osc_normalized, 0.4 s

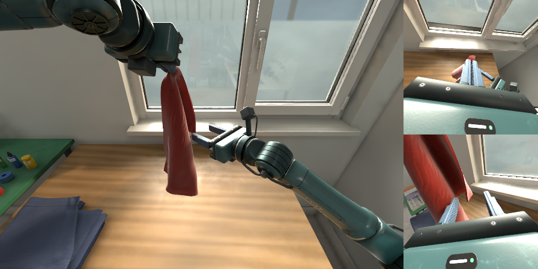R 538 -8 1129, 72 68 -15, 69 -72 0, 58. L 510 72 1320, 82 -21 -54, -25 -97 1, 3. Base. Head 0 34. Camera 117 0 1411, 82 0 -57, 0 -100 0

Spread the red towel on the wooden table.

[0.148, 0.143, -0.034, 0.000, 0.000, 0.000, 0.11, -0.002, -0.002, 0.000, 0.000, 0.000, 0.000, 1.00, 0.000, 0.000, 0.000, 0.000, 0.000]
